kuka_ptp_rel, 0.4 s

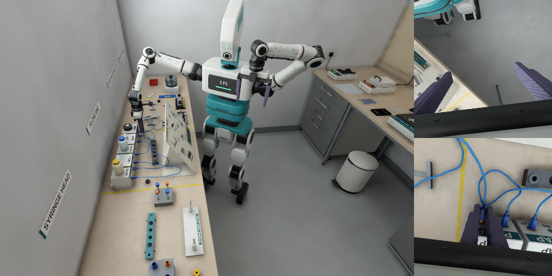R joints -39 115 11 100 106 -57 73, 400 -467 50, 0 0 -100, 83 55 0, 13. L joints -12 138 52 108 -35 98 -129, 306 213 409, 0 0 -100, 0 100 0, 128. Torso joints 401. Base. Camera 1316 442 985, -70 -33 -63, -43 90 2

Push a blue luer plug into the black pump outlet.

R: PTP_REL {A1 -0.72, A2 0.13, A3 0.26, A4 -1.26, A5 -0.11, A6 0.43, A7 -0.80}
R: GRIP(0.0)
L: PTP_REL {A1 -0.14, A2 0.29, A3 0.06, A4 -0.16, A5 0.06, A6 -0.07, A7 0.02}
